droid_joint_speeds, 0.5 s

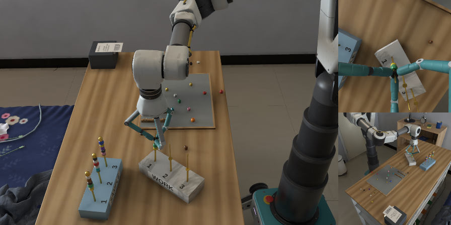R joints 69 14 -85 93 70 -91 -88, 549 57 912, -1 0 -100, -97 25 1, 10, tips 0 -11 166, 10 6 167, -10 6 167. Torso joints 459. Base. Camera 552 836 1729, -4 -75 -66, -100 9 -4

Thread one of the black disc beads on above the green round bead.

[-0.02, -0.01, -0.02, -0.03, -0.03, 0.03, -0.01, 0.96, 0.000, 0.000, 0.000, 0.000, 0.000, 0.000, 0.000, 0.000, 0.000, 0.000, 0.000, 0.000, 0.000]
